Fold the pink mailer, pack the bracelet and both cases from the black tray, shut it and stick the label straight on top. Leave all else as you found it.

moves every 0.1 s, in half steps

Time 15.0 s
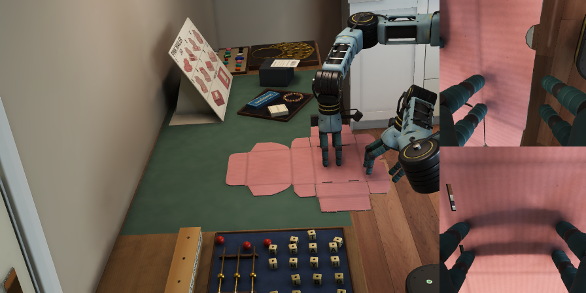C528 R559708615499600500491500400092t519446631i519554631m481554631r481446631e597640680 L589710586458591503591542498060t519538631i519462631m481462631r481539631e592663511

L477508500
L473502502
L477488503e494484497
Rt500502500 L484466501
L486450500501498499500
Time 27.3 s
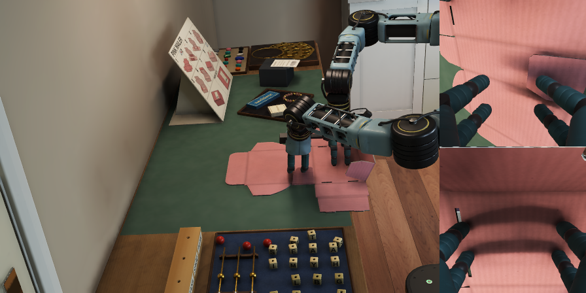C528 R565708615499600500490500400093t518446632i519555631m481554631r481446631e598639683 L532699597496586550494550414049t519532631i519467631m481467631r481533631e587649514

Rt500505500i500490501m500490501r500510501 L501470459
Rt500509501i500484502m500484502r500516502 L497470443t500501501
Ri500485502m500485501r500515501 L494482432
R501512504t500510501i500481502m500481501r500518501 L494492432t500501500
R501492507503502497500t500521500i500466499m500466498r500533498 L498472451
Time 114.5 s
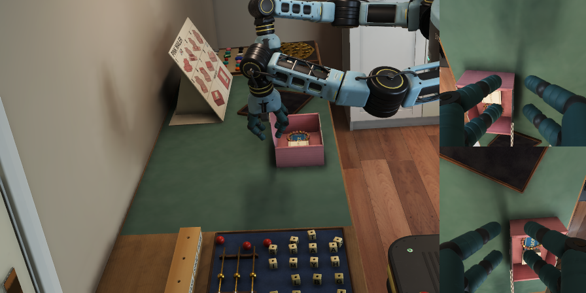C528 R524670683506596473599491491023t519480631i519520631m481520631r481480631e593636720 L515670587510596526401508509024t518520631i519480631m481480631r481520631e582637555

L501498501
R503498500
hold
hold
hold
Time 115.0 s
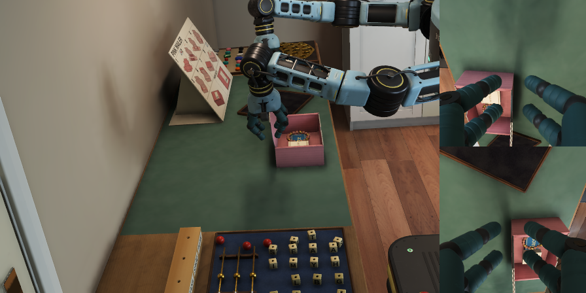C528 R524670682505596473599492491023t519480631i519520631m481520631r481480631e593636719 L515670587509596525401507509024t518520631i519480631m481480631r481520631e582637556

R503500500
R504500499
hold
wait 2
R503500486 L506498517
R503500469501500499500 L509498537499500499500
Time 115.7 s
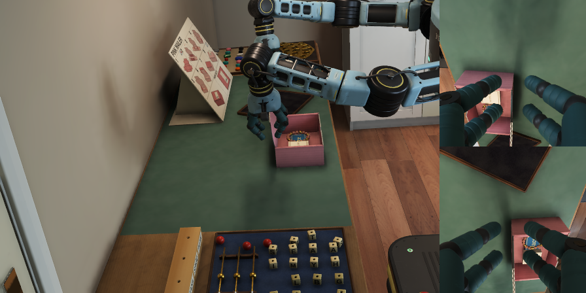C528 R524670682505596473599492491023t519480631i519520631m481520631r481480631e593636718 L515670588509596525401507509024t518520631i519480631m481480631r481520631e582637556

R501500448 L510498555
R500498438t500505500i500495500m500494500r500505500 L509498565t500495500i500505500m500505500r500496500
R498498439 L509498562
R498498448t500505500i500495500r500505500 L509498554t500495500r500496500
R501498465t500505500i500495500m500494500r500505500 L506498537t500495500i500505500m500505500r500496500
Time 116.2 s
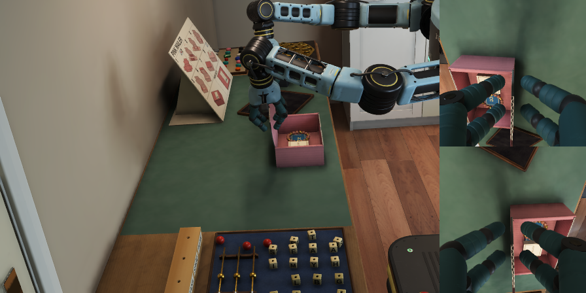C528 R523670670506596474599492491015t519485631i519516631m481515631r481484631e590635709 L517670600510596525401508509015t518516631i519484631m481485631r481516631e581638561

R503498480t500505500i500495500m500494500r500505500 L504498521t500495500i500505500m500505500r500496500
Rt500505500i500495500m500494500r500505500 Lt500495500i500505500r500496500
Rt500505500i500495500m500494500r500505500 Lt500495500i500505500m500505500r500496500
Rt500505500i500495500m500494500r500505500 Lt500495500i500505500m500505500r500496500
Rt500505500i500495500m500499500r500505500 Lt500495500i500505500m500505500r500496500
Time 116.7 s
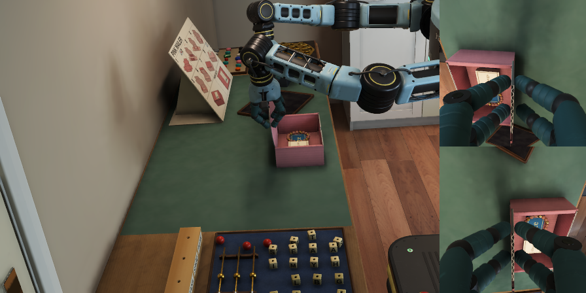C528 R523670667506596474599492491001t519492632i519509631m481508632r481491631e590635707 L517670603510596525401508509001t518508631i519491631m481491631r481511631e580638562

Rt500502499i500498499m500497498r500502499 Lt500499500i500503500m500501500r500496500
Rt500511494i500483491m500482490r500517491 Lt500500499i500500499r500496500
Rt500521487i500469479m500467478r500531479 Li500500499m500499499r500495500
Rt500526482i500462469m500461468r500538469 Lt500491496i500512495m500512495r500491496
R507498501500508500500r500537470 L507500501500492500500t500481491i500528485m500527485r500477486
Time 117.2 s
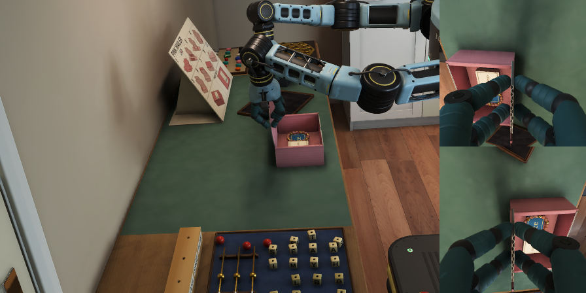C528 R523670667506596474599492491000t519494630i519507630m481506631r481493630e590635707 L517670603510596525401508509000t518507631i519491631m481491631r481507631e580638562

R510498501501520501500i500463470m500462469 L511498500499480501500t500473483i500538471m500538472r500465472
R516498499503540500500 L516498501497462500500t500472482i500539469m500539470r500464470e510506467
R520498497506558500500r500536471 L521496501496442501500m500538470
R525496494506574500500e510504547 L525496506494428500500r500465471
R527496490506584500500 L528496508494418500500
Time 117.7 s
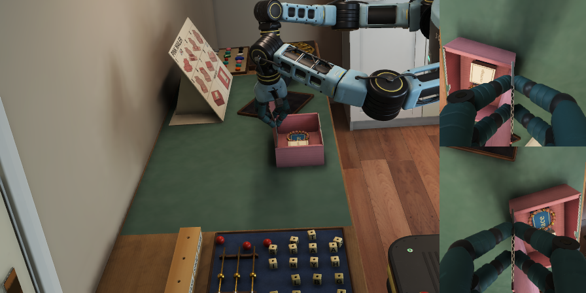C528 R525670666497597476591493460000t519494630i519507630m481506631r481494630e592637715 L519670603501597524403507477000t518506630i519494631m481493631r481506630e583640554

R525496486507588499500 L527496513494412500500
R523500483506590497500 L524498515494410500500
R521498479506590500500 L523498517494410503500
R520500477506590503500 L523498520496410504500
R521500476506590508500 L526500523497412508500
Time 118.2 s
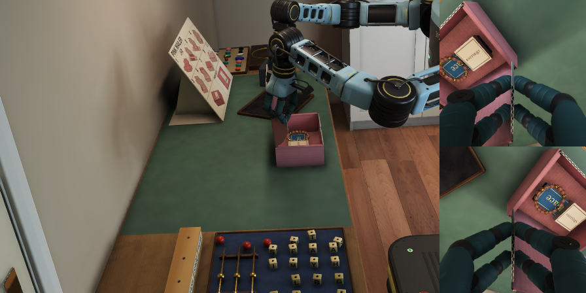C528 R529669663484598488546497411000t519494630i519507630m481506631r481494630e593637719 L524669606486598515439503421000t518506630i519494631m481493631r481506630e585641549

R523502474504588513500e497496489 L527502524500414514500
R524506476502580521500e499494496 L528506523503420523500
R528510477499570530500 L531510520506430531500
R532516484499550541500 L535516513510450541500
R538524490499528552500 L540526505510472552500
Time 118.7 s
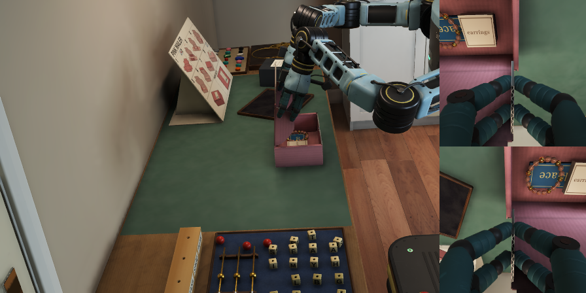C528 R534671658463593504490500400000t519495630i519507630m481506631r481494630e593637720 L530671610463593503491500400000t518506630i519494631m481493631r481506630e587645546

R542532494503512559500 L541534498509490559500
R542540497505504564500 L540540497507498564500
R537542497505500561500 L537544497506500562500
R530542498503500557500 L531544497505500558500
R524538498502500547500 L524538498504500547500e535530470
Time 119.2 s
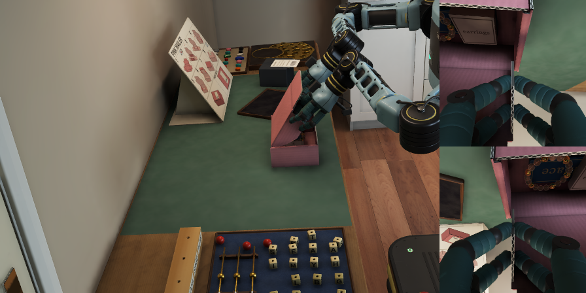C528 R541679657425566509486498401000t519494630i519507630m481506631r481494630e596643727 L537679609425566505495502400000t518506630i519494631m481493631r481506630e598653533

R518530499503500537500 L517532500503502537500e525522480
R511518500502500524500 L510522501503500525500
R506508500
L503504500
hold
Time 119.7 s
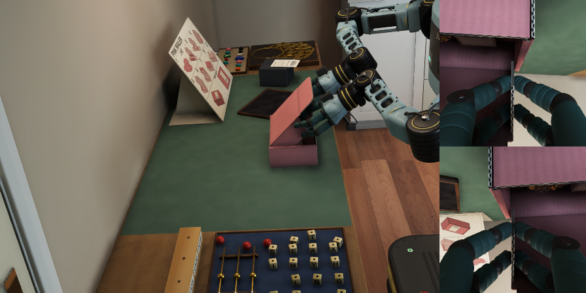C528 R543683657415551509487496401000t519494630i519507630m481506631r481494630e597647727 L539683609415552507494504400000t518506630i519494631m481493631r481506630e601656531

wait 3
R500498500
Rt500524485 Li500538469r500465472
hold
R501498501
hold
hold
Rt500518490i500472482m500471481r500528482
Rt500505498i500491496m500491496r500509496
Rt500499500i500501500m500501500r500499500
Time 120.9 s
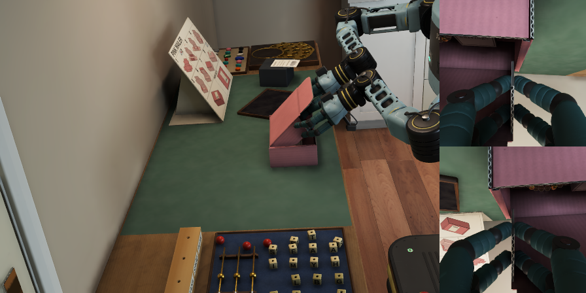C528 R543683657415552509487496401000t519494630i519507630m481506631r481493630e597647727 L539683609415552507494504400000t518506630i519494631m481493631r481506630e601656531

Rt500497500i500503500m500503500r500497500
Rt500495500i500505500m500506500r500495500
Rt500491500i500510500m500510500r500491500
Rt500491500i500507500
Rt500493499m500505500r500495500
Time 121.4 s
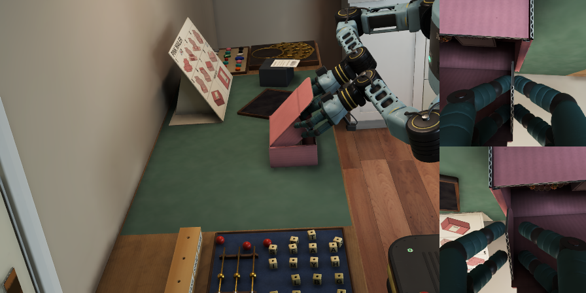C528 R543683657415552509487496401015t519484631i519515631m481515631r481485631e597647727 L539683609415552507494503400000t518506630i519494631m481493631r481506630e601656531

Rt500498500
Rt500501500
R504498501
R514490500500500497500
R527480498501498496500
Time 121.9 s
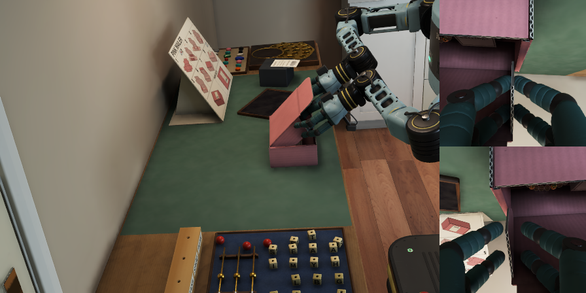C528 R544682657415552509487496401018t519482631i519516631m481517631r481483631e597647727 L539683609415552507494503400000t518506630i519494631m481493631r481506630e601656531

R540468497501498493500e499480501 Li500539468r500466473
R551458497500500492500e497476500
R561446493490506490500
R569438487479512490500
R573430483472518492500e489474475
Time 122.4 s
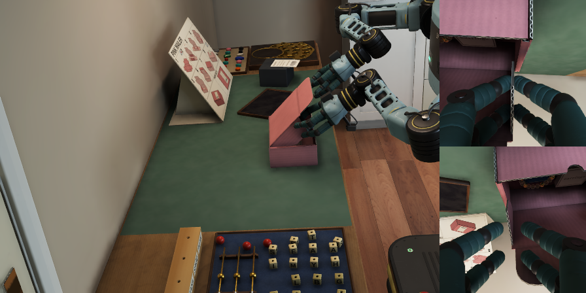C528 R555673655419558508485492402018t519483631i519516631m481517631r481483631e596643727 L539683609415552506494503400000t518506630i519494631m481493631r481506630e601656531

R568430480465524490500t500497500i500504500m500503500r500497500e487448476 Le500500500
R539442474450530487500e494428483
R510458467432538483500e500446494
R489466463419544482500e500488500
R483470460414546479500e499520501
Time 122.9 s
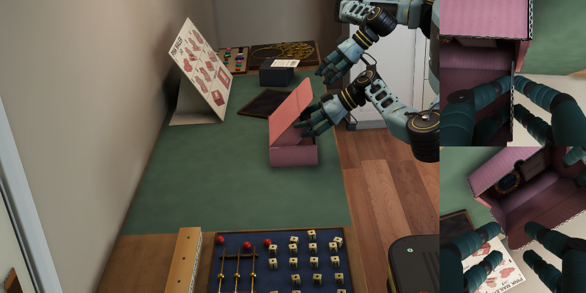C528 R562661648427569499456452424024t519480631i519520631m481520631r481480631e595633724 L539683609415552506494503400000t518506630i519494631m481493631r481506630e601656531

R481472462411546479500
R483474463412546481500
R483474463412546481500
R484476465416542482500
R486478469428536485500
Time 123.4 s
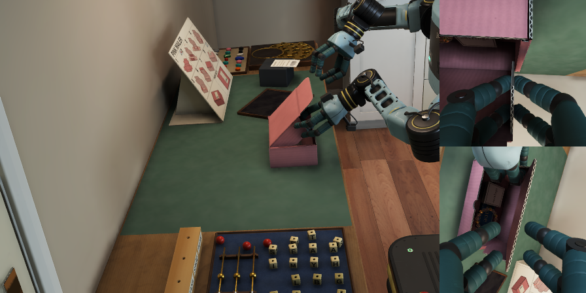C528 R558655639434571476430430485025t519480631i519520631m481520631r481480631e594643723 L539683609415552506494503400000t518506630i519494631m481493631r481506630e601656531

R490482476443530489500
R494490486466518494500
hold
hold
hold
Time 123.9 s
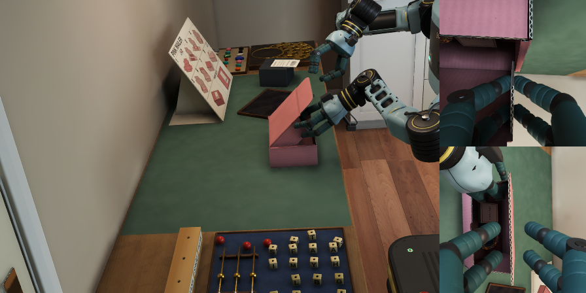C528 R556654636434568469427432507025t519480631i519520631m481520631r481480631e595648722 L539683609415552506494503400000t518506630i519494631m481493631r481506630e601656531

R490516499500496503500
R476534496500494506500t500504500i500496500m500495500r500505500
R460550492500494506500
R455552489t500504500m500495500
R460542489t500504500i500496500m500495500r500505500
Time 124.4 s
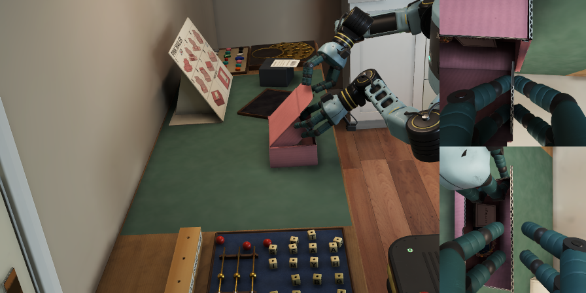C528 R550661634433566467429430505018t519483631i519517631m481516631r481484631e596652723 L539683609415552506494503400000t518506630i519494631m481493631r481506630e601656531

R472530492t500504500i500496500m500495500r500505500
R486516497t500504500m500495500 Lr500466475
Rt500504500i500496500m500495500r500505500e500496503
Rt500504500i500496500m500495500r500505500
Rt500504500m500495500r500505500
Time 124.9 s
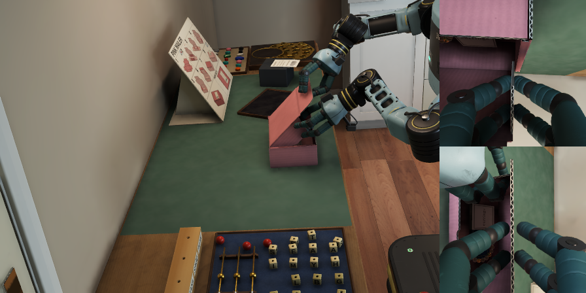C528 R546665633433566467429430505005t519490631i519511631m481508631r481491631e596653723 L539683609415552506494503400000t518506630i519494631m481493630r481506630e601656531

Rt500504500i500496500m500495500r500505500
Rt500504501i500496501m500499500r500499500
Rt500499500r500499499
Ri500496500 Lt500479487i500532477m500531479r500473482
Rt500511495i500486493m500481491r500518492 Lt500492496i500512494m500511494r500490495
Rt500522488i500472481m500468479r500532481 Lt500501500i500499500m500499500r500501500
Rt500529482i500464470m500460468r500540469 Lt500503500i500497500m500497500r500503500
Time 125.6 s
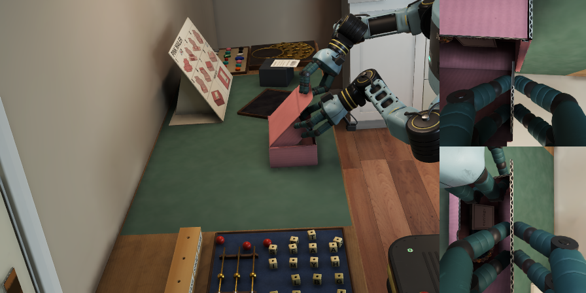C528 R546665633433566467429430505000t519493631i519506631m481506631r481493631e596653723 L539683609415552506494503400000t518507631i519493631m481492631r481507631e601656531

Rt500527482 Lt500505500i500495500m500495500r500505500
R503498500m500461468r500538470 Lt500509500i500490500m500491500r500510500
Rt500526483 Lt500510500i500492500
Lt500507500m500495500r500506500
Lt500502500
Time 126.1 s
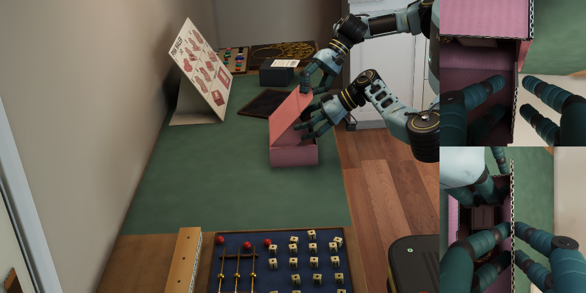C528 R546665633433566467429430505000t519494630i519506630m481506631r481494630e596653723 L539683609415552507494503400019t518518631i519484631m481483631r481517631e601656531

L501498501t500499500
L504496501499500499500
L513488501499500493500
L523478500497498483500
L534466500497498472500
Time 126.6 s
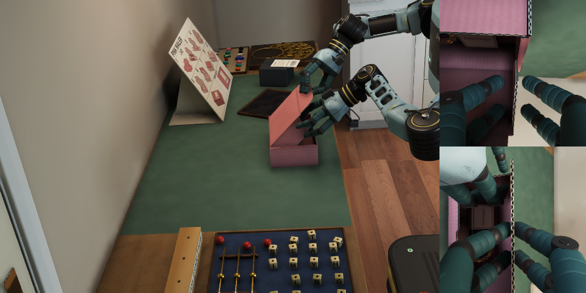C528 R546665633433566467429430504000t519494630i519506630m481506631r481494630e596653723 L541681609418557506495503400019t518518631i519483631m481483631r481517631e601655531

L542460500497498466500
L540466497498500473500
L530478490497498486500
L515490470490490496500
L504498450480482500500
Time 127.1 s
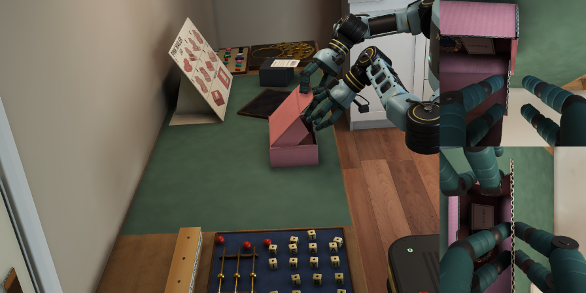C528 R546665633433566467429430504000t519494630i519506630m481506631r481494630e596653723 L547676605427568500499499400019t518518631i519483631m481483631r481517631e599651531

L494504429472474500500
L481508419472474497500t500506500i500493500m500493500r500507500
L439500428487490487500t500518500i500481500m500481500r500518500
L395488447507512473500t500529500i500470500m500470500r500529500
L363482468522524460500t500535500i500464500m500464500r500536500
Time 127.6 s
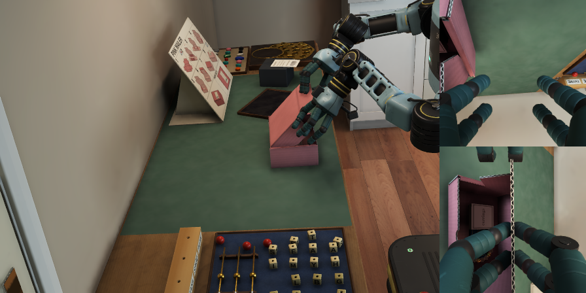C528 R546665633433566467429430504000t519494630i519506630m481506631r481494630e596653723 L535676591435575489504489401061t518539632i519463632m481463632r481537631e602648528

L354484491525524452500t500527500i500469500m500469500r500531500e458482540
L361498518518516448500t500518499i500480499m500480499e420482587
L376512543508508443500r500510499e399480633
L397524567501504445500e400476666
L421526585500502452500e416468684
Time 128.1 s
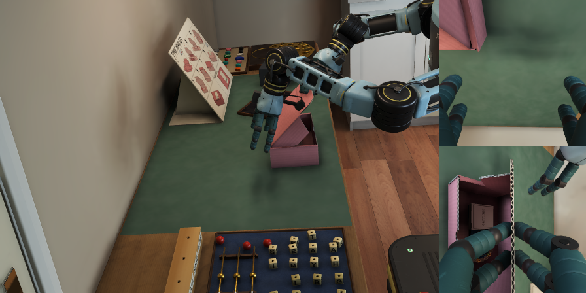C528 R546665633433566467429430504000t519494630i519506630m481506631r481494630e596653723 L507679597472596502493500400109t518563631i519438631m481438631r481562631e586644549

L450528602498500462500
L481526622497500475500
L505528629497500483500
Rt500525484i500464470 L519534617497500492500
L522542589499500496500
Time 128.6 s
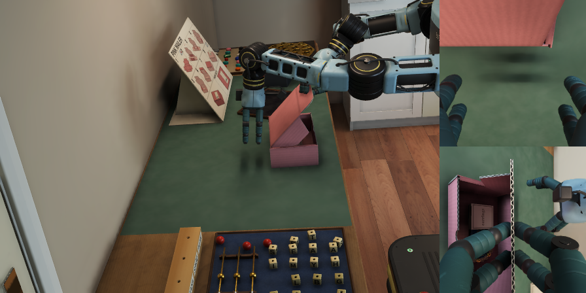C528 R546665633433566467429430505000t519494630i519506630m481506631r481494630e596653723 L505686622489599501493500400109t518563631i519437631m481437631r481562631e579639585

L523548554
L523546528
L521534513
L520518506
hold
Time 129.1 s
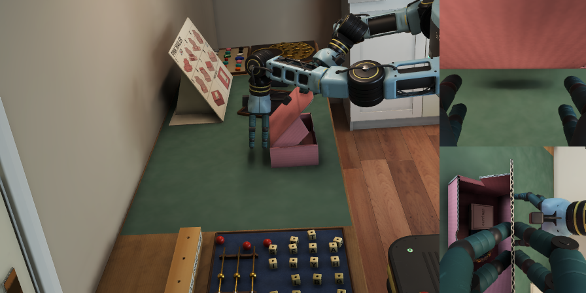C528 R546665633433566467429430505000t519494630i519506630m481506631r481494630e596653723 L509693628490599500493500400109t518563631i519437631m481437631r481562631e579644586

hold
hold
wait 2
L504498499
hold
hold
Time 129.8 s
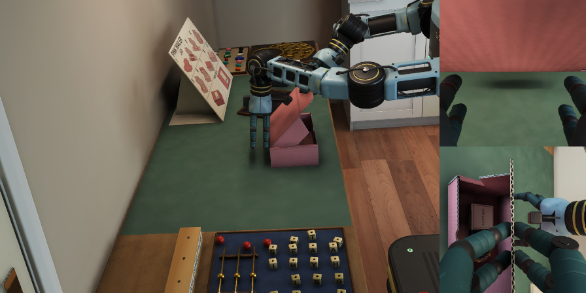C528 R546665633433566467429430505000t519494630i519506630m481506631r481494630e596653723 L509693628490599501493500400109t518563631i519437631m481437631r481562631e579645585

hold
R503504500500500511500
R504508499502500524500
R503512500503500542500
R497514500506498557500
R494518500510498566500
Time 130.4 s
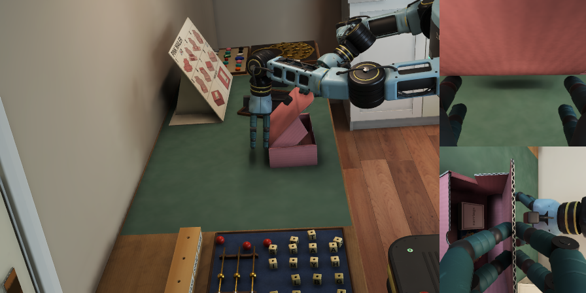C528 R546666633420551467445416503000t519495630i519507631m481506631r481494630e598656725 L509693628490599501493500400109t518563631i519437631m481437631r481562631e579645585

R493524499516496569500t500524485i500463468r500538469
R489534500517498571500t500522487e514534506
R483540500520500571500
R479544502522502569500t500522485i500461470r500538470 Lt501500500i500499500
R476544502523504565500
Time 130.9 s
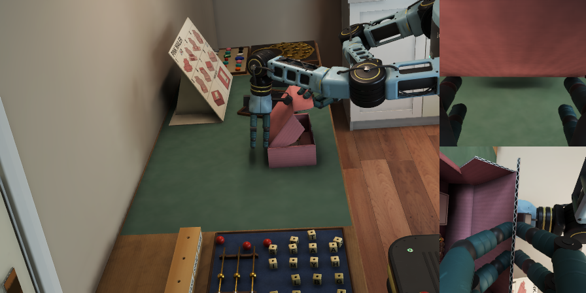C528 R544670633405507470495400492000t519496630i519508630m481506631r481494630e601664726 L509693628489599501495500400109t518563631i519437631m481437631r481562631e579645586

R479540502519506558500e506530480
R479536502516506549500e501524476
R480528500511506537500e497516477
R484524501509506523500t500520488i500471481m500468478r500531478
R490528504507510496500t500508496i500490495m500488494r500512494
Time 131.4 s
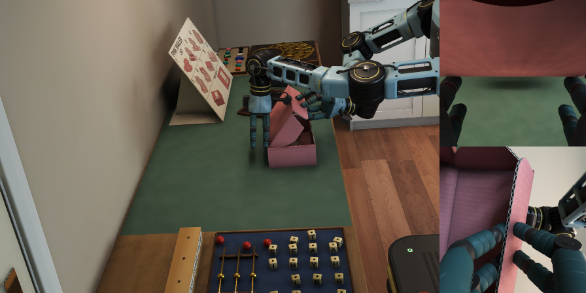C528 R542675634407475473531407480000t519494630i519507629m481506631r481493631e601669721 L509693628490599500494500400109t518563631i519437631m481437631r481562631e579644586

R497536508508518469500t500500499i500502500m500501500r500499499 Li500499499
R507532507504532436500t500498499i500503500m500502500r500497499e497512472 Lt501501501
R514520503497542412500t500495499i500503500m500502500r500495499e488512446
R527488496487540394500t500484500i500511500m500508498r500486499e481506428
R535460490477534387500t500483500i500510499m500505497r500487498e478500417
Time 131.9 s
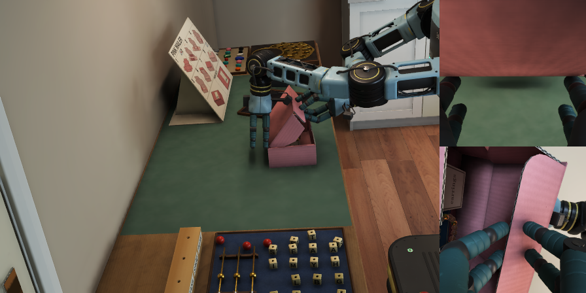C528 R543679635402517495484403480017t519486630i519519631m481523634r481483632e600672714 L509693628489599500494500400111t519563632i519436631m481437631r481562631e579645586

R531436489471534387500t500488500i500510499m500502496r500489497e474486398
R521422490473534397500t500495500i500510499m500503497r500494499e471462390 Lt500500499
R518416496481524422500i500508500r500499501e462422431
R517416506490512451500t500500501i500500501m500501500r500501501e459388485 Li500501501
R499424518497504469500i500495501m500499502e465382519
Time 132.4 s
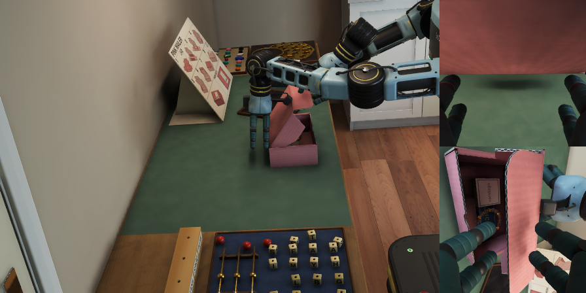C528 R549665633435576504425435504041t519474631i519531630m481526629r481474631e592660698 L509693627490600501493500400111t519563631i519436631m481437631r481562631e579645585

R475436528498502473500i500494501e477398526
R458450528498500476500m500499501e487418521
R455464523497500480500e493434516
R469478514i500499500
hold
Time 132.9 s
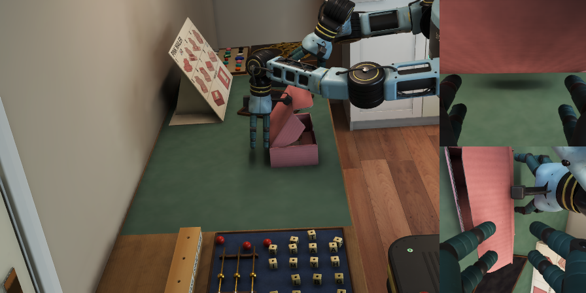C528 R542655638449586503414448505035t519474631i519526631m481525631r481474631e589642702 L509693628490600501493500400110t519563631i519437631m481437631r481562631e579645585

hold
hold
hold
R487520504500498494500e500490508
R473540507500498489500e501496513
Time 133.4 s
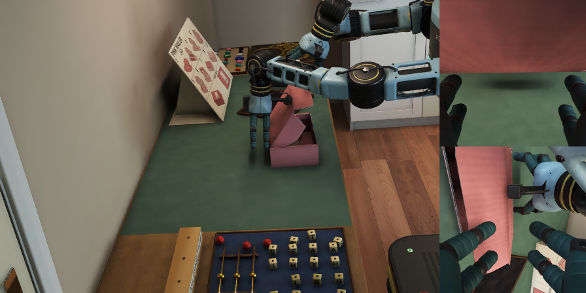C528 R540656639450587503414450505035t519474631i519526631m481525631r481474631e589642702 L509693628490600501493500400110t519563631i519437631m481437631r481562631e579645585

R476544507500498486500e500498506
R490538504499498487500
R503538500499498490500
R508546500499500490500
R506552500500500489500
